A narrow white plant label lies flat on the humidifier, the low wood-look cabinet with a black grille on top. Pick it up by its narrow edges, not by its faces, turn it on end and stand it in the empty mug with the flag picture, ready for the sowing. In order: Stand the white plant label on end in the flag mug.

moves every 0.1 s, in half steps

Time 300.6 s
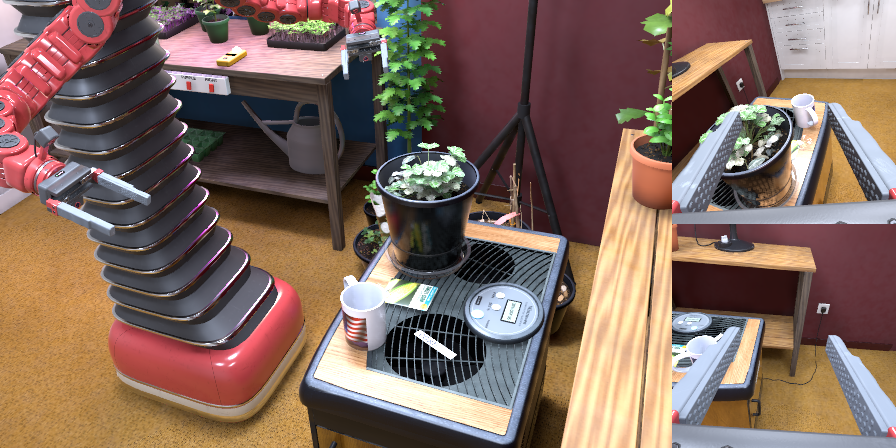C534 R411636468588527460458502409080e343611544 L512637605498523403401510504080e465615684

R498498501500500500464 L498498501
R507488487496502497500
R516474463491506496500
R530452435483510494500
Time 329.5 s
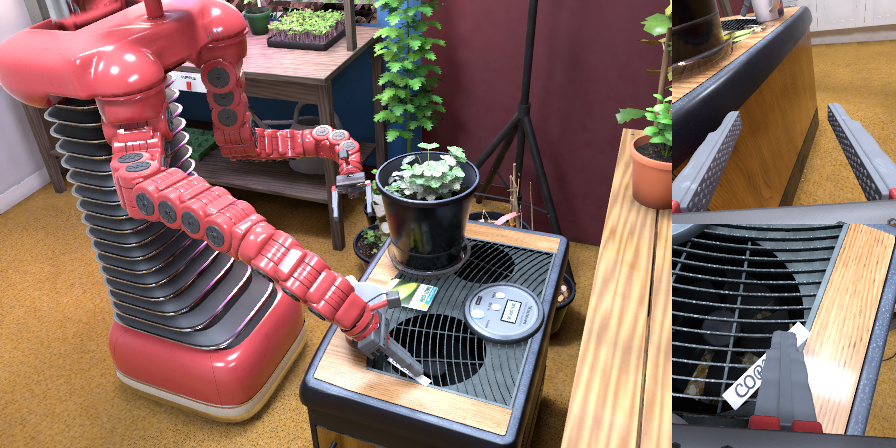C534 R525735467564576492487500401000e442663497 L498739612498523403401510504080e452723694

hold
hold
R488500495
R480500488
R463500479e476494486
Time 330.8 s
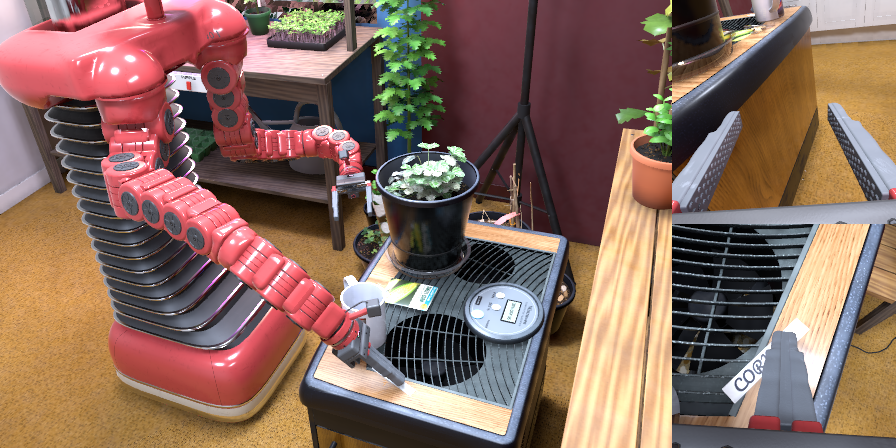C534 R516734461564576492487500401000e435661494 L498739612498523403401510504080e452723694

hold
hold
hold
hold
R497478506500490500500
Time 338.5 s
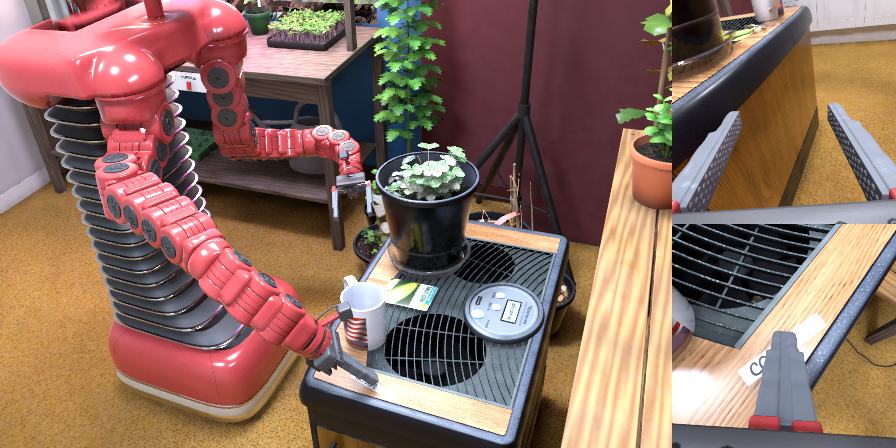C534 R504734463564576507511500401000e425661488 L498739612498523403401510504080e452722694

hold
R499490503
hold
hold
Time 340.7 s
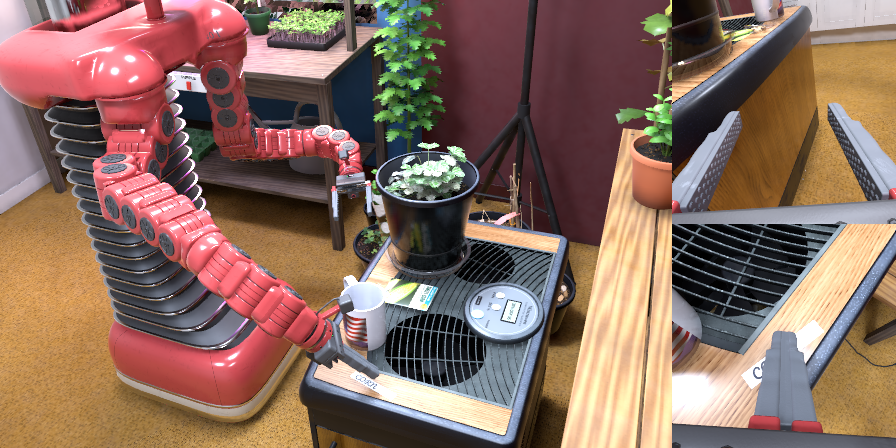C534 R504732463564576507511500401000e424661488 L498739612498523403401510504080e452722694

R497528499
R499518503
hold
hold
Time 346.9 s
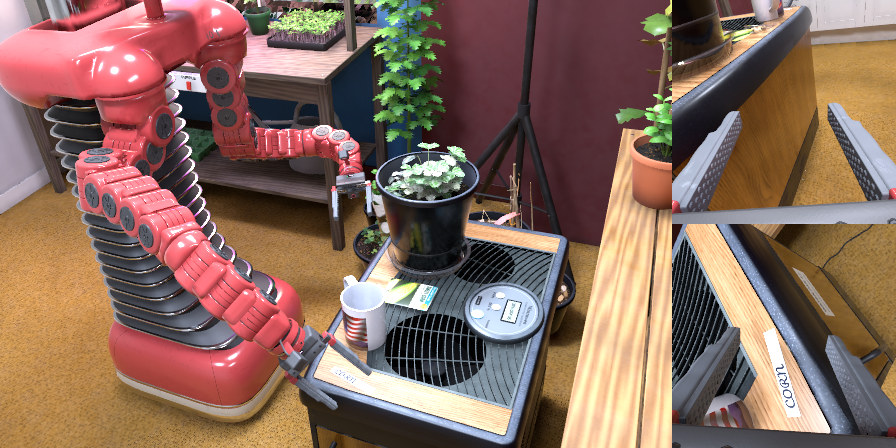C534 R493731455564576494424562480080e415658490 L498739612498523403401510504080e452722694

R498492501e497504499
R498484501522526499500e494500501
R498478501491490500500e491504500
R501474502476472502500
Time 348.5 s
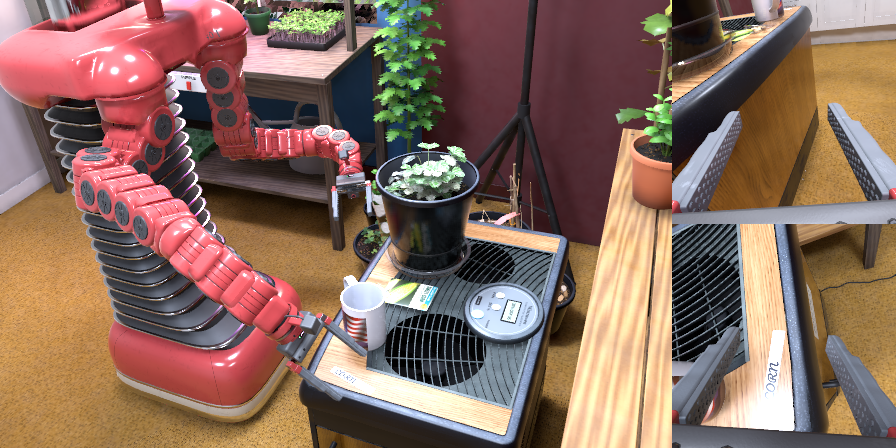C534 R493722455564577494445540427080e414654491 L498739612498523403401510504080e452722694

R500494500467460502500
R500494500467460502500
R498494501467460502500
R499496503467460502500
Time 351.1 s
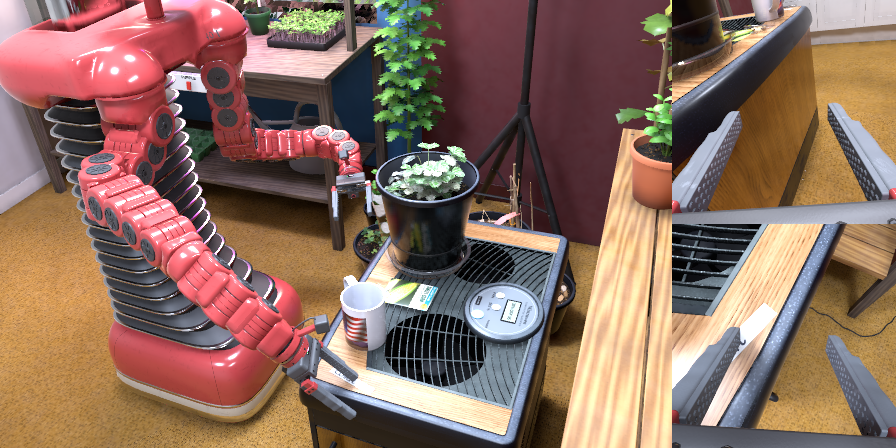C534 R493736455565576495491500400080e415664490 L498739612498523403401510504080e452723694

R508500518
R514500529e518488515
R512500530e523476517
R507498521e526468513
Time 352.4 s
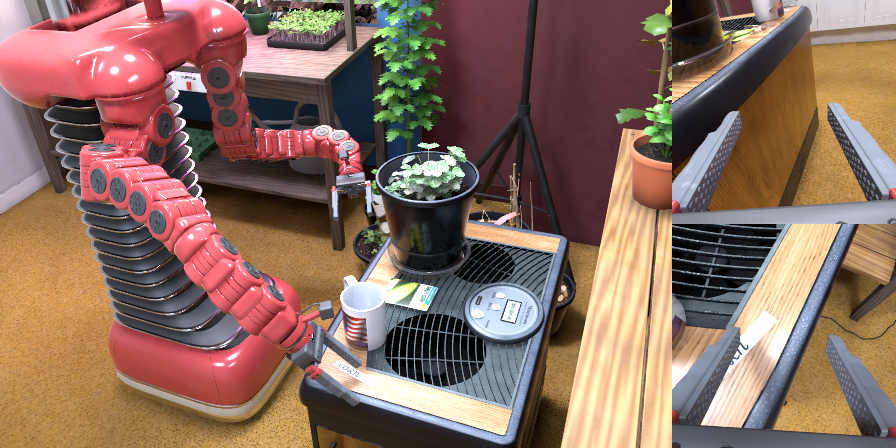C534 R496731459564576495491500400080e420654493 L498739612498523403401510504080e452723694

R506476499
R515458494500498500500
R518442487
R515444482498498501500
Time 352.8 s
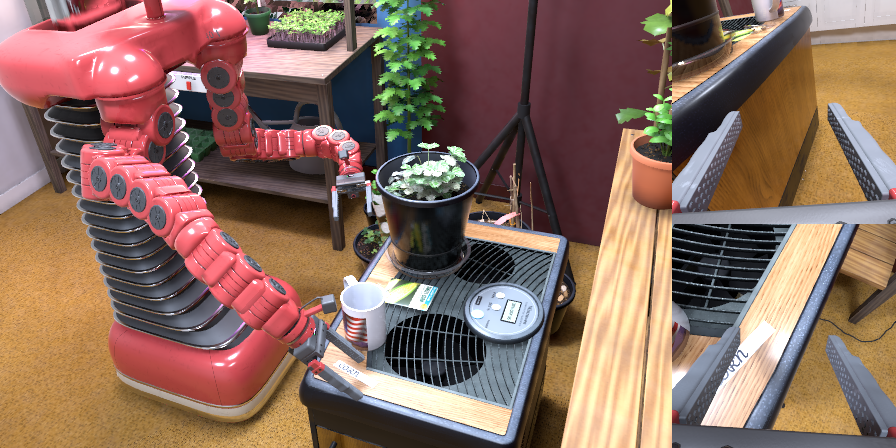C534 R498727458564576495492500400080e421651493 L498739612498523403401510504080e452723694

R508458482
hold
hold
hold
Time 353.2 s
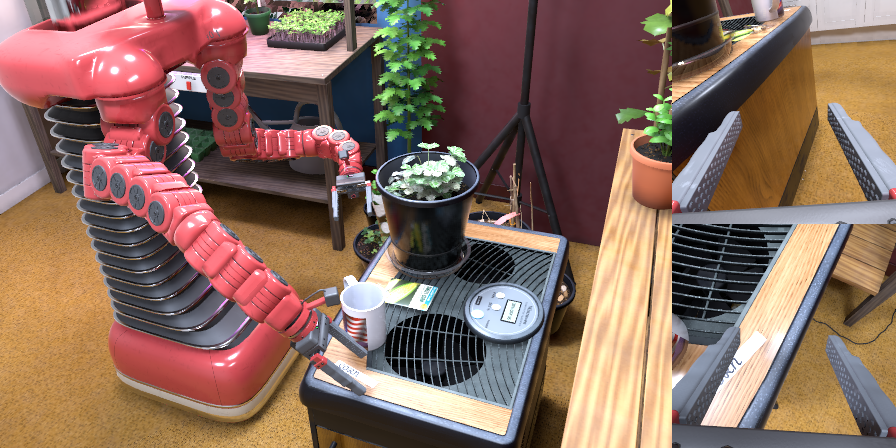C534 R499722456564577495493499400080e421649491 L498739612498523403401510504080e452723694

hold
R501514502e499524494
R503532501e497544490
R503552501502500499500e498558488
R501562497e502558487
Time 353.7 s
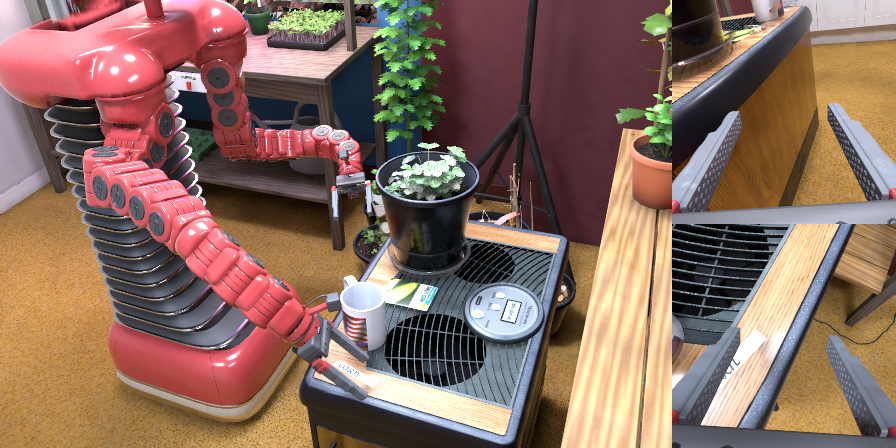C534 R499726456564577495493500400080e421654490 L498739612498523403401510504080e452723694

R500560500e504552491
R500546500500500500500
R498530501
R499516503
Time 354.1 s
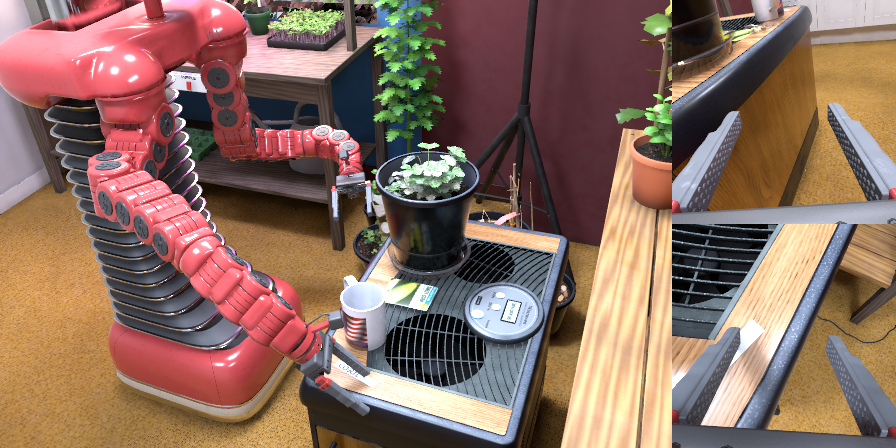C534 R499735456564576496493501400080e421661489 L498739612498523403401510504080e452723694

R497506499
R498502501
hold
hold
R487500505
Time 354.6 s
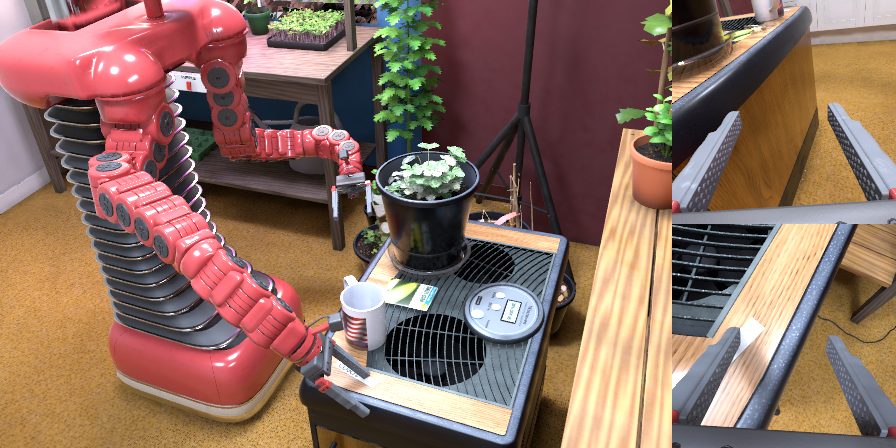C534 R499736456564576496493501400080e421662489 L498739612498523403401510504080e452723694

R476500511
R467500514
R468500516
R475498512
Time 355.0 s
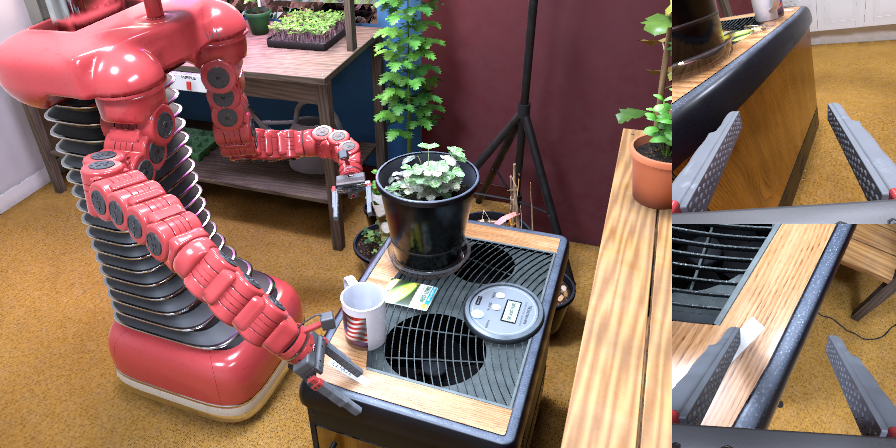C534 R496736457565576496493500400080e417662490 L498739612498523403401510504080e452723694

R486492508
R494480506
R497466502e507462505
R498466501e511462503
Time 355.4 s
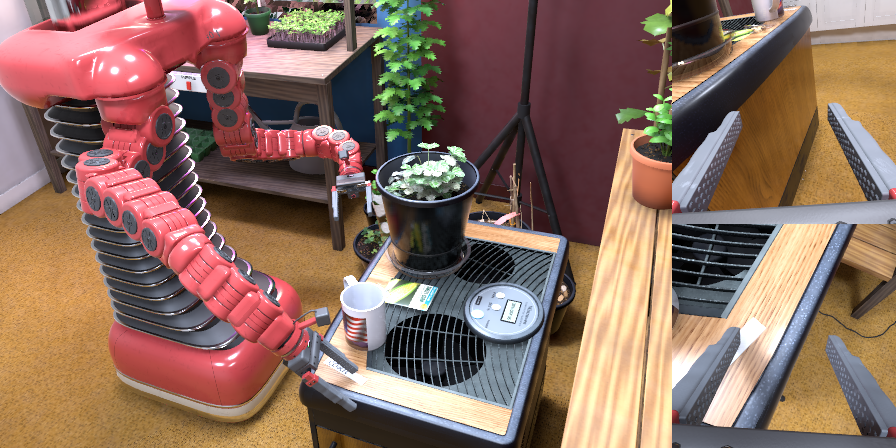C534 R494734458564576496493500400080e416660492 L498739612498523403401510504080e452723694

Re514470501
hold
hold
hold
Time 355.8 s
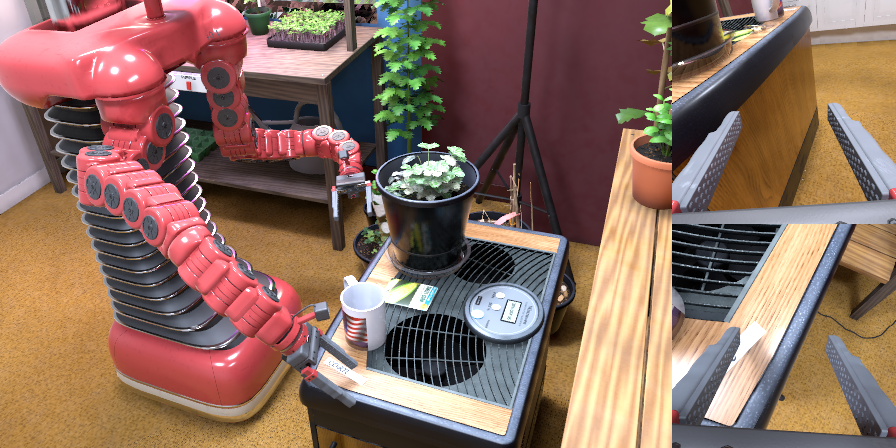C534 R494731458564576496493500400080e417656492 L498739612498523403401510504080e452723694

hold
R497480504500496500500
R497462506500490500500
R495446512500484500500
R492442518500476500500
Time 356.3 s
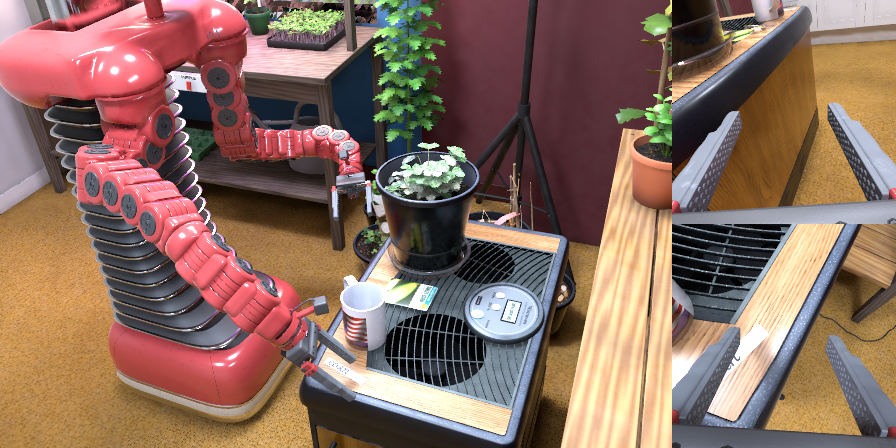C534 R493727459564577498497500400080e416653492 L498739612498523403401510504080e452723694

R493458520500474500500e485490485
R493476516500478500500e487504485
R494494510500486500500e492516486
Re496508493
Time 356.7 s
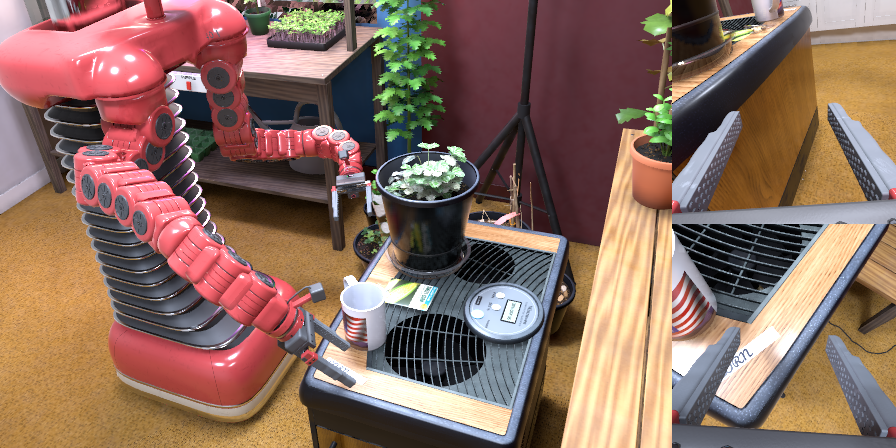C534 R492722462564577506509500400080e414652490 L498739612498523403401510504080e452723694

hold
R499498503500498500500
hold
hold
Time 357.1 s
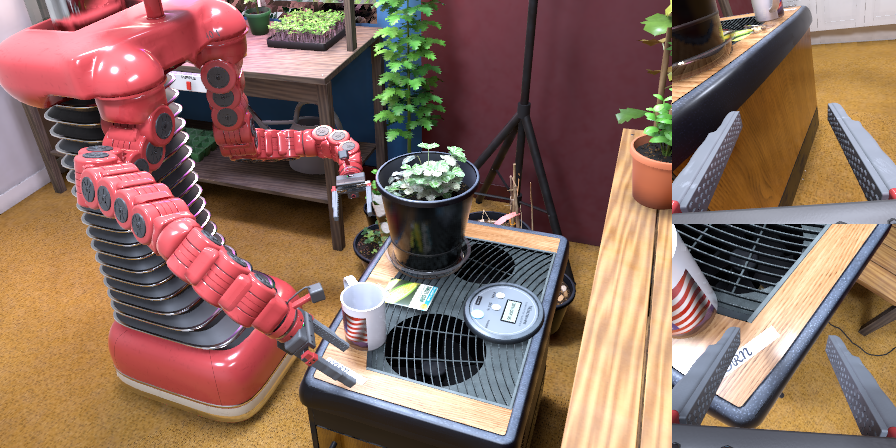C534 R492722462564577507511500401080e414653489 L498739612498523403401510504080e452723694

hold
R499514503e497520499
R499532503e495540498
R498552501
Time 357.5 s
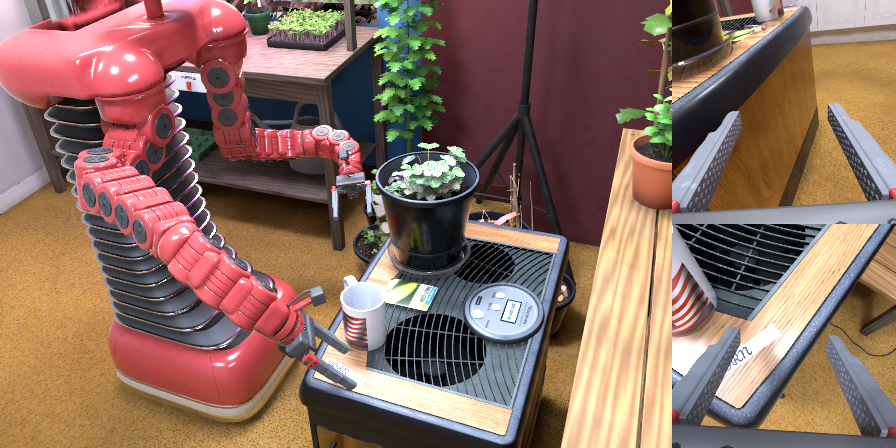C534 R492724462564577507511500401080e414655489 L498739612498523403401510504080e452723694

R497560499
R497558502
R497544499
R498528501
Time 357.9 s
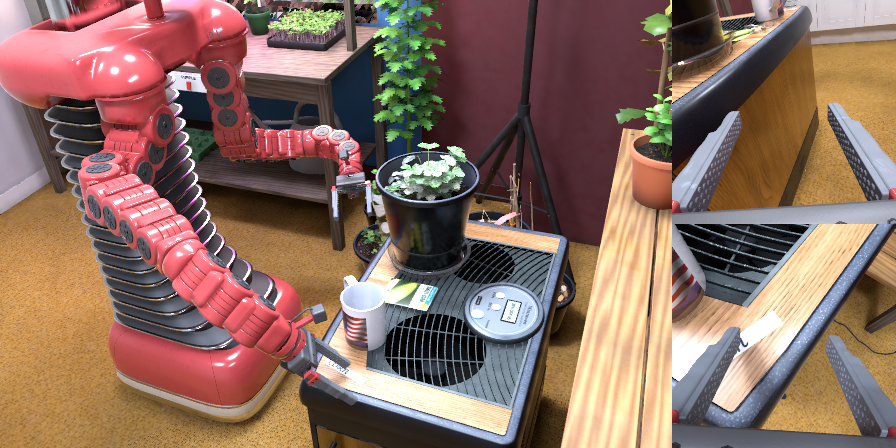C534 R492734462564577507511500401080e414662488 L498739612498523403401510504080e452723694

R500516500
R498508501
hold
hold
R510502497500500500500
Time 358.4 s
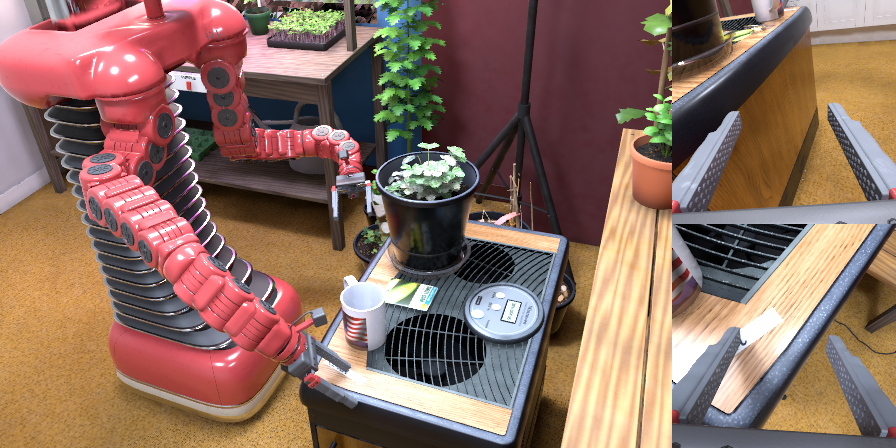C534 R492736462564577507511500401080e414664488 L498739612498523403401510504080e452723694

R522500490
R533500486
R535500485
R525498488
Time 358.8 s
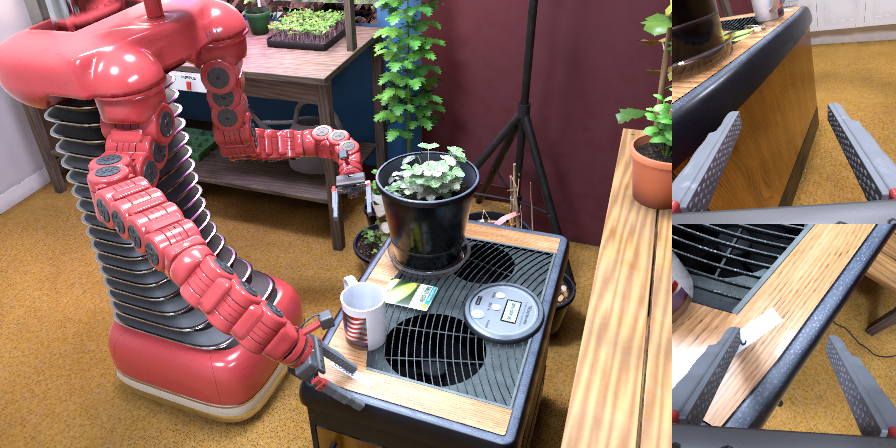C534 R496736460564576508511501401080e419664486 L498739612498523403401510504080e452723694

R514492492
R505478497
R500464500
R497466499
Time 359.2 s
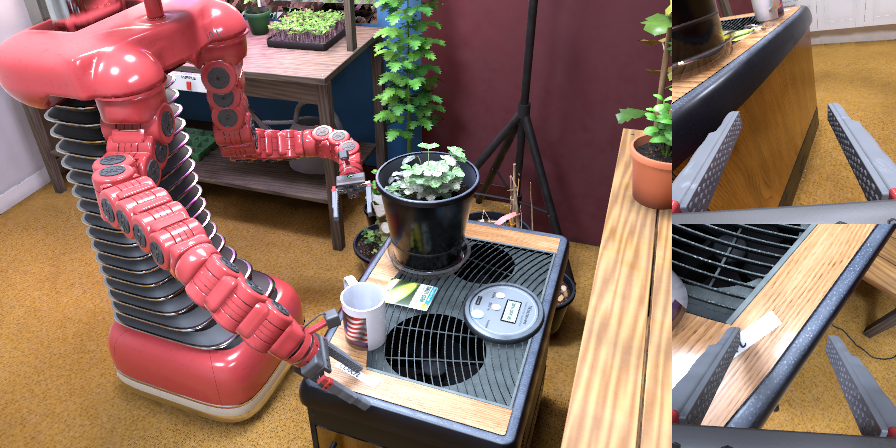C534 R498734459564577507511500401080e420662486 L498739612498523403401510504080e452723694

hold
hold
R501496502
hold
hold
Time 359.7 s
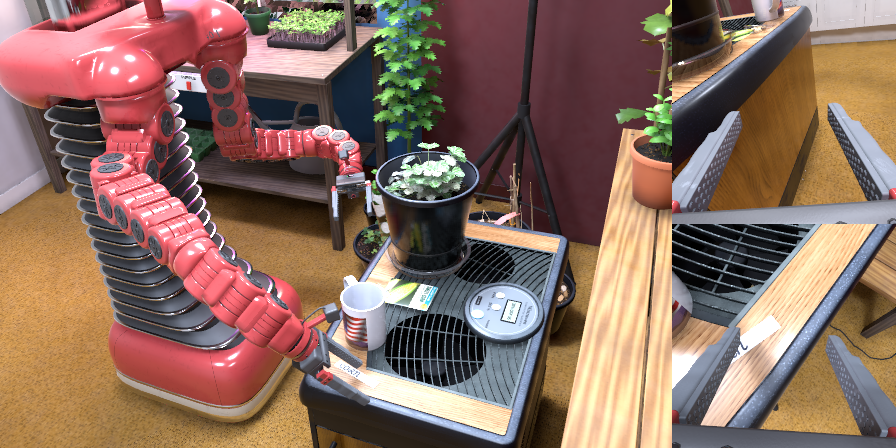C534 R498731459564577507511500401080e420661486 L498739612498523403401510504080e452723694

R498478501
R498458501
R497444502
R497444504e487478505
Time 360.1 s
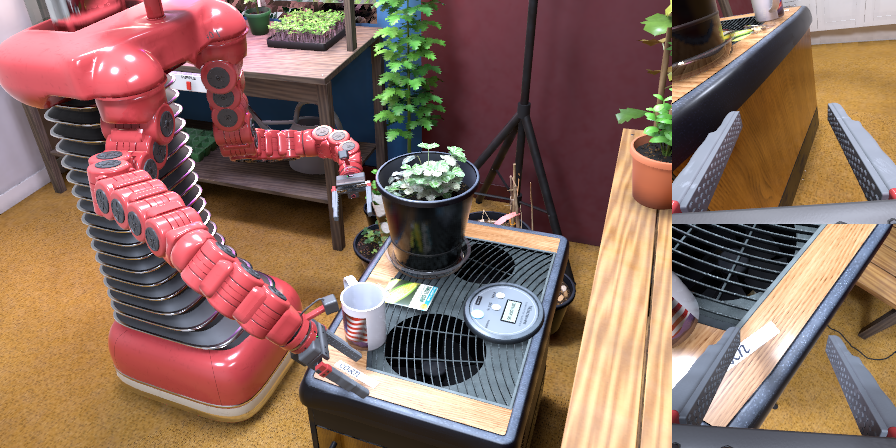C534 R498725459564577507510500401080e419657487 L498739612498523403401510504080e452723694

R498460505
hold
hold
hold
hold
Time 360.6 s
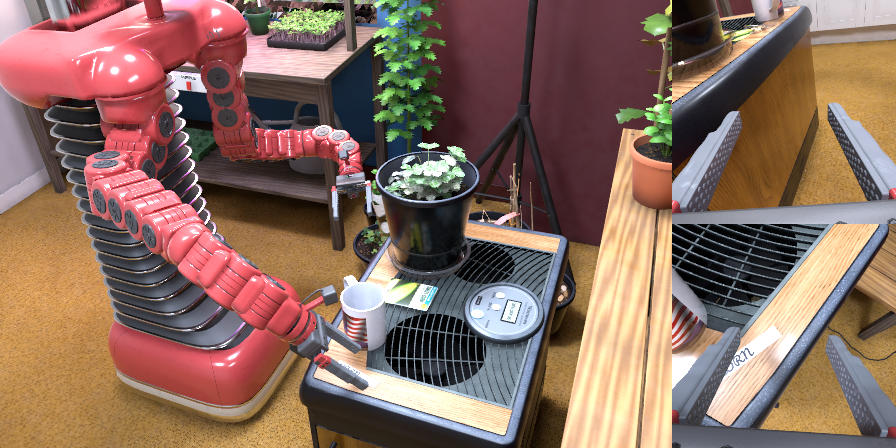C534 R498722460564577507511500401080e418656487 L498739612498523403401510504080e452723694

hold
R499512498499502498500
R498530497
R498552497
R499560498
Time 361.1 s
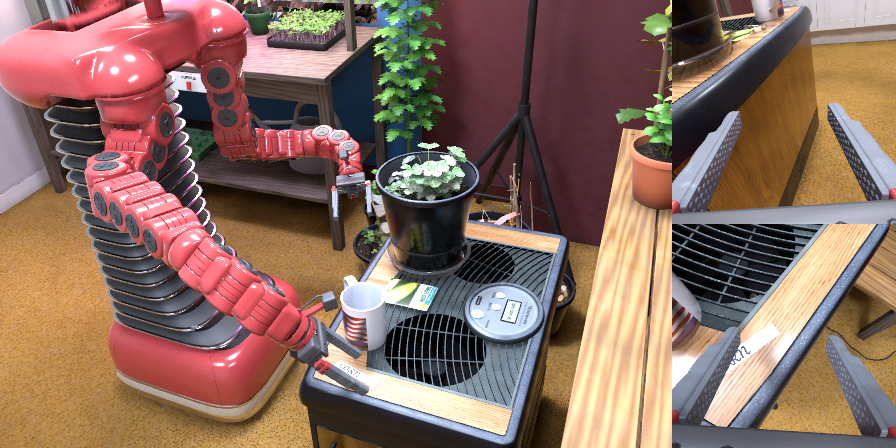C534 R498726459565576506510500400080e418659487 L498739612498523403401510504080e452723694

R498558501
R499546503
R497530502
R499518503
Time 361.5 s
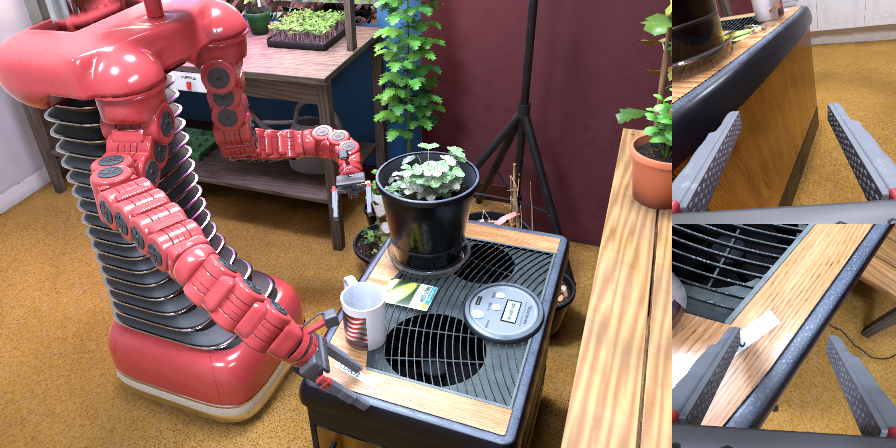C534 R498735459565576507510500400080e419664486 L498739612498523403401510504080e452723694

hold
R500502500
hold
hold
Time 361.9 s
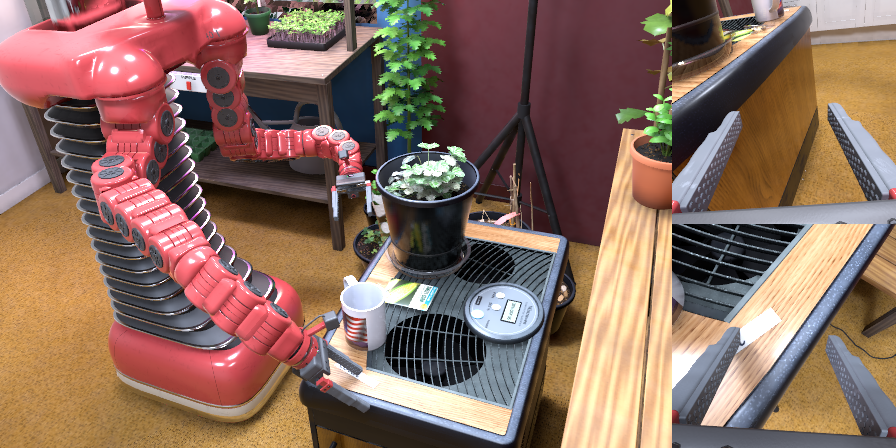C534 R498736459565576507510500400080e419665486 L498739612498523403401510504080e452723694

hold
R489500504
R478500510
R468500513
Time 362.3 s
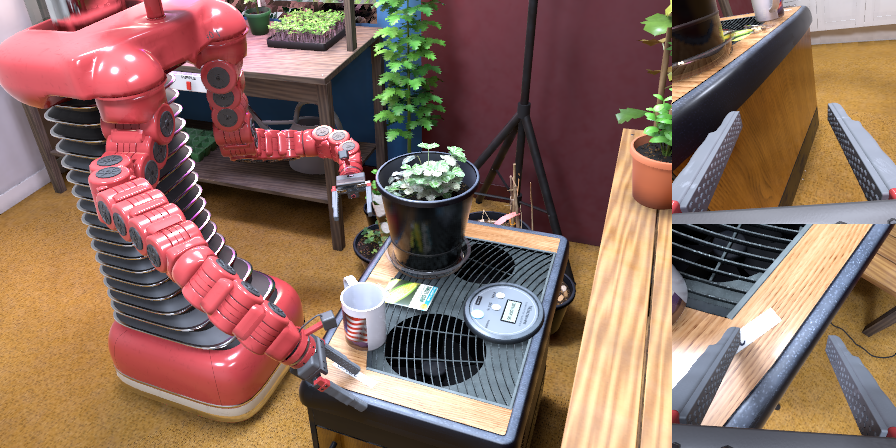C534 R496736460565576506510500400080e418665486 L498739612498523403401510504080e452723694

R466500517
R473498513
R484492509e483502507
R493478504
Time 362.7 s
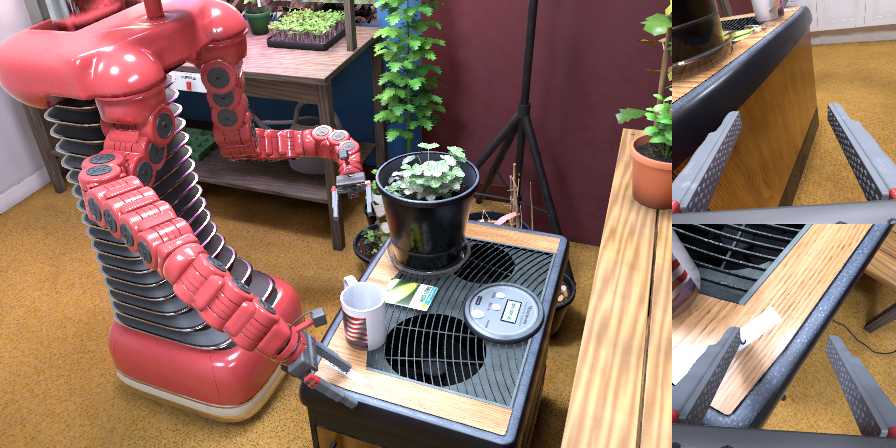C534 R492735461564576506510500400080e414664488 L498739612498523403401510504080e452723694

R497466502
R498468501
R498480501
hold
